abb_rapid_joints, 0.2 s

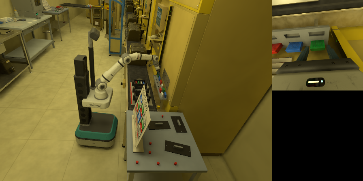R joints -27 39 60 -9 61 24, 724 302 131, 36 3 -93, -10 99 -1, 62. Torso joints 304. Base. Camera 417 -1481 1048, 2 83 -56, 99 4 10
MoveAbsJ [-26.9,39.0,60.2,-9.1,61.0,24.1], vmax, fine, tool0;
g_MoveTo 61.6;
Set_torso [304.1];
Set_base [0.0,0.0,0.0];

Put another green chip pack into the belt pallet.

MoveAbsJ [-26.9,39.1,61.0,-9.1,60.1,24.3], vmax, fine, tool0;
Set_base [-0.1,0.0,0.0];
